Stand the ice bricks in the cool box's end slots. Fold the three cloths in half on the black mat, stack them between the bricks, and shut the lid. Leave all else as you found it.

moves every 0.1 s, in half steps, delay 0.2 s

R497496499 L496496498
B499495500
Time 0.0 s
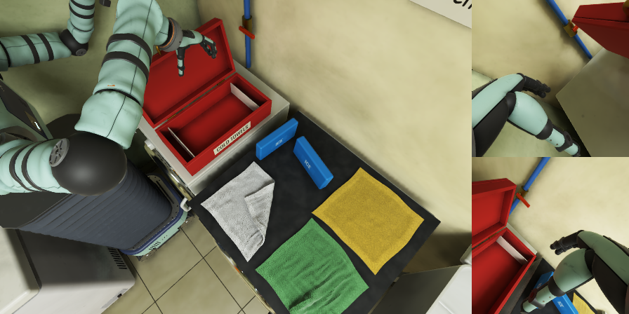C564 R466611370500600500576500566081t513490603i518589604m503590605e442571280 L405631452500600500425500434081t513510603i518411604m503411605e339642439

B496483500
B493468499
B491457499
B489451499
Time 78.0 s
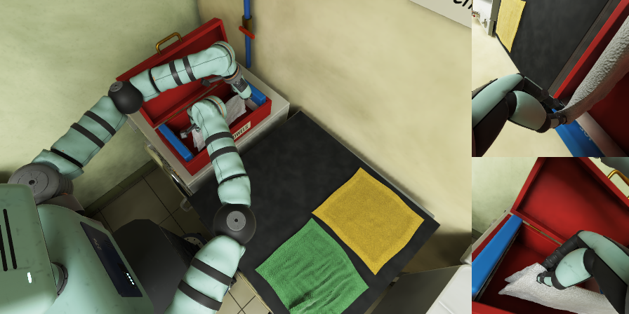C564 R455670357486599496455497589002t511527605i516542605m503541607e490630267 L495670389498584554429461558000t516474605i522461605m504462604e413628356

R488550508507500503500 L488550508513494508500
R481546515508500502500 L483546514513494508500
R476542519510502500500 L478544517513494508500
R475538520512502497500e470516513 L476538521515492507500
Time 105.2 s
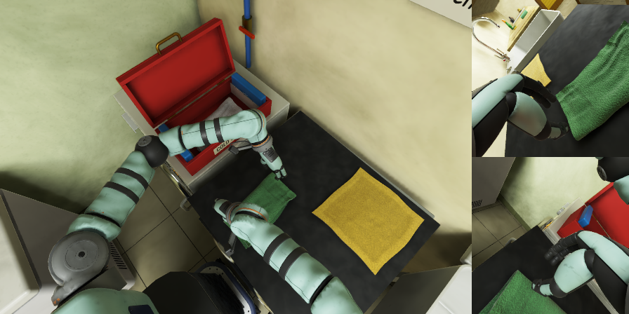C564 R480686286503600496430505571036t513515604i518564605m504564605e537617218 L517686321505600498430505571036t513485604i518436605m503436605e430647321

R502556503494502492500e476528521 L501556504491502494500
R501544502495500493500 L499544503495500496500
R500530500 L497530499
R501520497 L498518497
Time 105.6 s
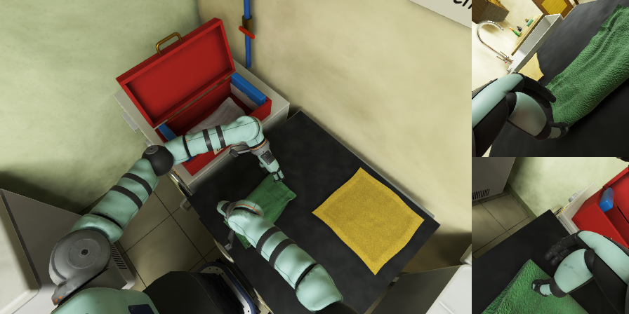C564 R481699288510599490431514571036t513515604i518564605m504564605e532623223 L517699323510599489431515571036t513485604i518436605m503436605e432655318

R499510496 L501510497
R499504496 L501504497500500500500
hold
R501502497
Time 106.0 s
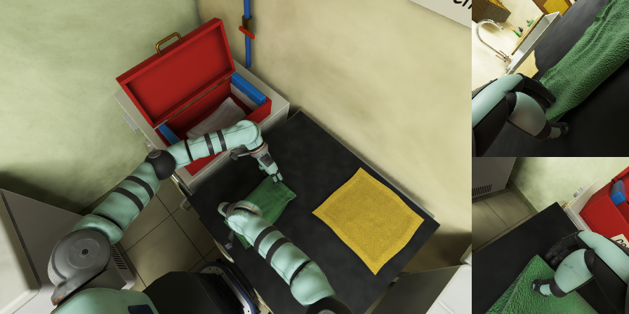C564 R481703288511599489431515571036t512515604i517563605m504564605e532626223 L517703323511599489431515571036t513485604i518436605m503436605e432656317

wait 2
Rt500503500i501498500m500498500 Lt500497501i500502501m500503500
Rt500505500i500496500m500495500 Lt500495500i500504500m500505500
Li500505500m500505500
Rt500505500m500495500 Lt500494500i500506500m500505500
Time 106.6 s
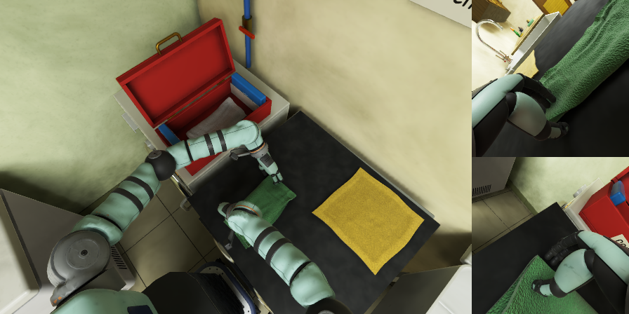C564 R481703288511599489431515571035t512515604i518563605m504562605e532626223 L517703323510599489431515571035t513485605i518437606m503437605e433656317

Rt500505500i500496500m500495500 Li500505500m500505500
Rm500495500 Li500506500m500506500
Rt500505500m500495500 Lt500493500i500507500m500506500
Rt500505500i501495500m500495500 Lt500493500i500507500m500506500
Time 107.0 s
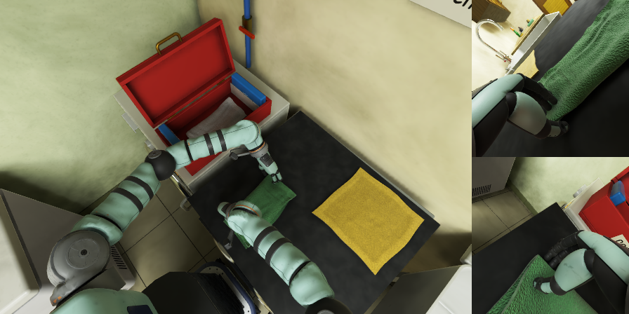C564 R481703288510599489431515571027t512519605i517562605m504556605e532626223 L517703323510599489431515571028t513483605i518442606m503443606e433656317

Rt500506500m500495500 Lt500493499i500507499m500507499
Rt500506500m500495500 Lt500493499i500508499m500507499
Rt500507499i500495500m500495500 Lt500493499i500508499m500507499
Rt500508499i500494500m500495500 L497502499i500508499m500501499
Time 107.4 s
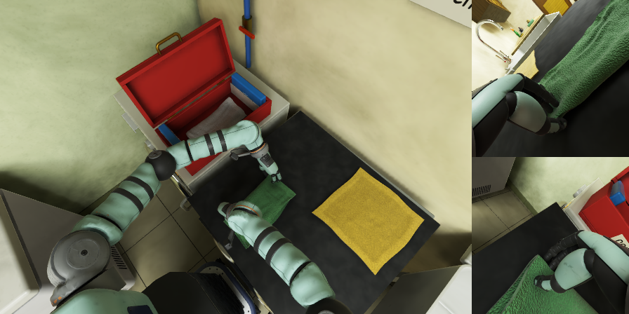C564 R481703288510599489431515571020t512522605i518560605m504550605e532626223 L517703323511599489431516571016t513476605i518448606m503448606e433657317

Rt500504499m500495500 Lt500495500i500503499
Ri500494500m500495500 Lt499495500
Ri500494500m500494500 Lt499494500
Ri500493499m500494499 Lt499493500
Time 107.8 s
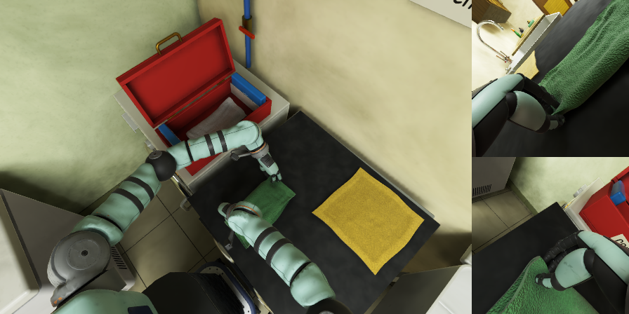C564 R481703288511599489431515571013t512524605i518555606m503545606e532626223 L518703323511599488431516571011t513473605i518450606m503448606e433657317

Ri500493499 Lt500493499
Rt501503499i500494500m500499499 Lt499492499
Lt499492499
Ri500495500 Lt500494498i499506498
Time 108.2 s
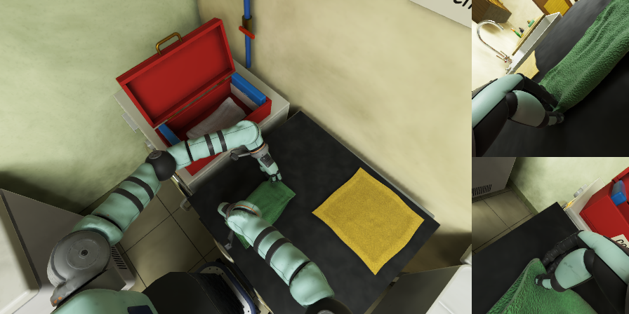C564 R481703288511599489431516571009t512523605i518548605m503542606e532626223 L517703323511599488431516571009t513469606i518449606m503447606e433657317

Ri500494499 Lt501488496i499510497m500505498
Ri500494499 Lt501484494i499513496m500507498
Rt501505499i499497499m500498499 Lt501483494i499514496
Rt501510498i499494498m500496499
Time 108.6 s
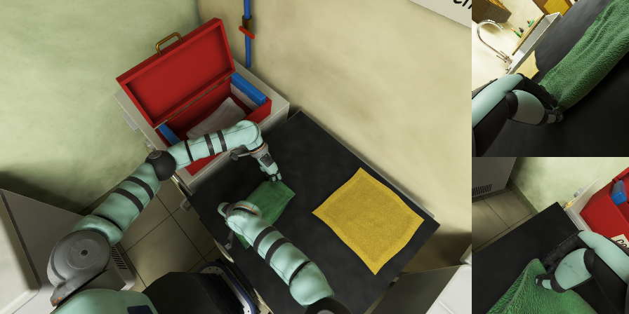C564 R481703288511599489431516571008t512523605i519543606m503542606e532626223 L517703323511599488431516571005t513466605i518450606m503447606e433657317

Rt502516496i498492497m501494498
Rt502517495i499491496m501494497 Lm501507497
R502500496501500502500t502516495i499491496m501493497
R502498496506500505500 L499500498507500507500i500514495
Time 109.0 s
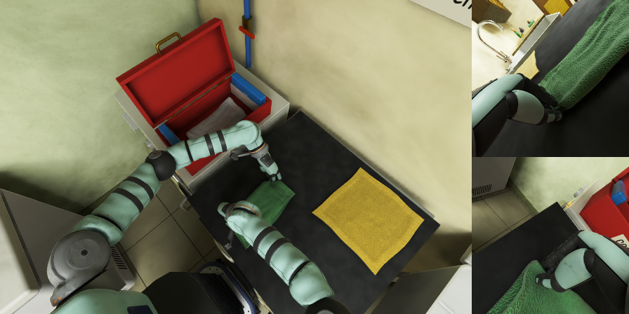C564 R481703288511599489431516571004t512525604i518541605m503542606e532626223 L517703323511599488431516571004t512465605i517450607m503448606e433657317

R504496495512500511500 L498498497513500513500
R503496493515500514500 L499498496516500516500
R504494495515500514500 L501496497515500514500
R502492496508500509500 L497492499511500509500i498512495
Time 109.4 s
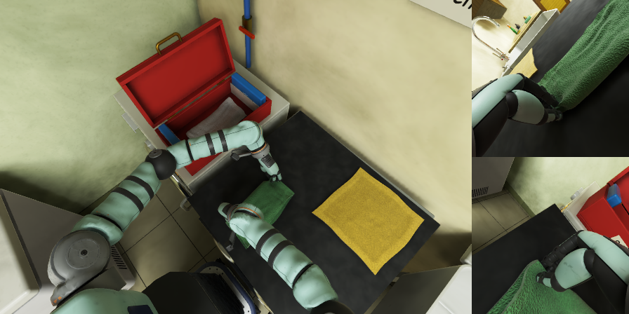C564 R481703288505600495430508572003t512526604i519541605m504542607e536628220 L517703323506600494430508571003t513466605i519451606m504448606e434654318

R499486498 L497486499
R498474501501502502500 L498474501
R499462503 L499462503503500501500
R503446508499504503500 L503446505507500500500
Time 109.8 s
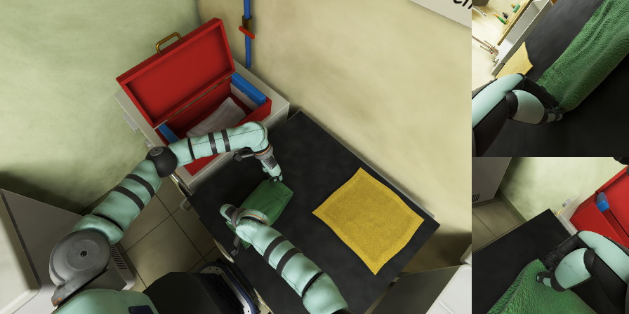C564 R481701288500600500430500572002t512527604i519541605m504542607e538628218 L517701323500600500430500571003t513466605i518452606m504449605e434652319

R503432512 L507432510509500499500
R505422518498506501500e495460503 L509422516512500499500
R508416526498508504500e492458506 L509416520515500497500
R508416533498510504500e489464505 L511414526518500498500
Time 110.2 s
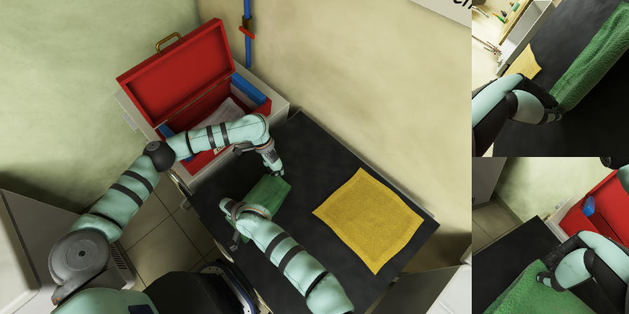C564 R482689291499600500432500574002t512527604i519541605m504542607e538620218 L518689326501600505430497571003t513466605i518452606m504449605e435644321

R509420538498512504500 L513418530521500498500
R511424544496514505500 L518422536524498496500m500506498
R515428550496516505500 L521428541527498496500
R514432556497516507500 L522434546529500497500
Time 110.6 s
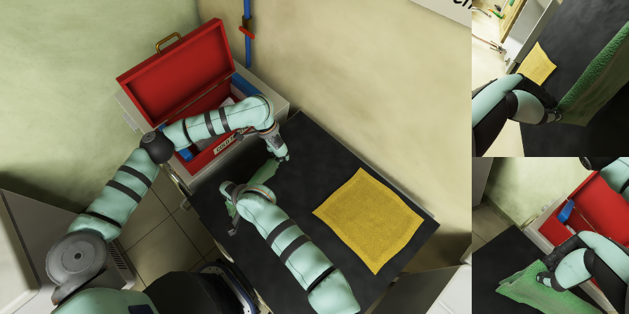C564 R484671299496600497439500579002t512527604i519541605m504542607e534613220 L521671333502598520430488570003t513466605i518452606m504449605e438634321

R515436558497516507500 L522436546531500496500
R513444551496516505500 L521444541528498495500
R511452544496514505500 L518452536527498496500
R506466530498510504500 L511464524519500496500
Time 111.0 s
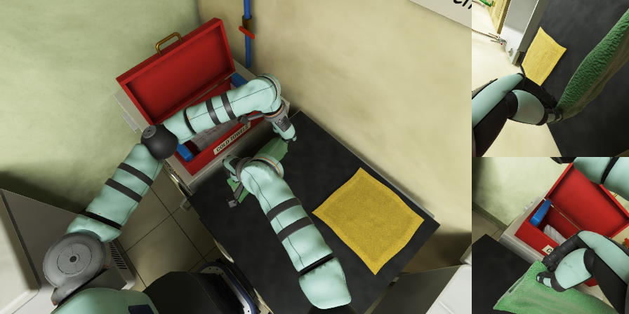C564 R487657312491599494448500586002t512527604i519541605m504542607e525610226 L526657344505592540429475566003t513466605i518452606m503449606e443625319

R504478517501508502500 L507476514513500498500
R502488506 L503488505
hold
R499498496500500500500
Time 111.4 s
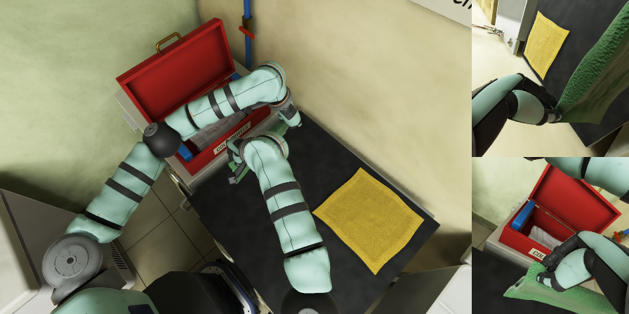C564 R489650318488599494454500589002t512527604i519541605m504542607e520610229 L529651350506586551428469562003t513466605i518453605m503449606e446622318

L499498496
hold
hold
hold
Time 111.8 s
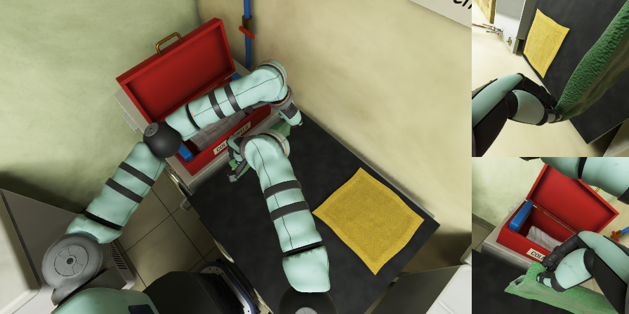C564 R489650319487599494454500589002t512527604i519541605m504542607e519610229 L529650350506586551428468562003t513466605i518453605m503449606e446622318

hold
hold
hold
hold
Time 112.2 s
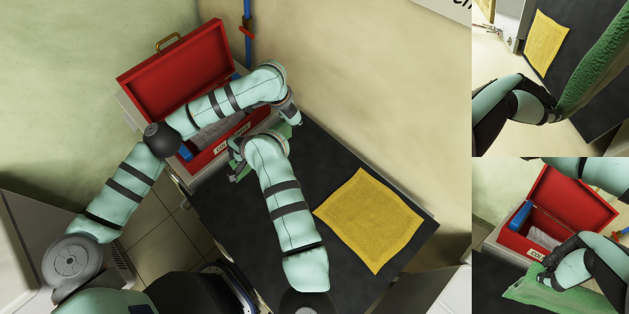C564 R489650319487599494454500589002t512527604i519541605m504542607e519610229 L529650350506586551428468562003t513466605i518453605m503449606e446622318

hold
hold
hold
hold
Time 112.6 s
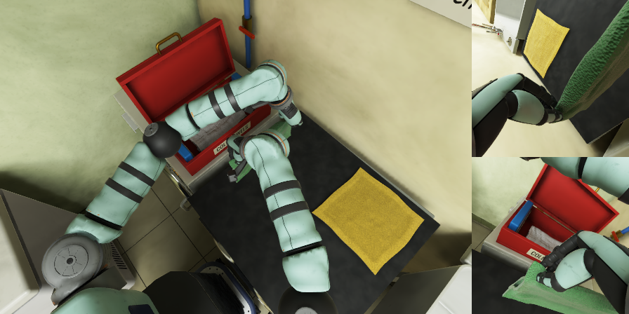C564 R489650319487599494454500589002t512527604i519541605m504542607e519610229 L529650350506586551428468562003t513466605i518453605m503449606e446622318

hold
hold
B500501500
B500508500
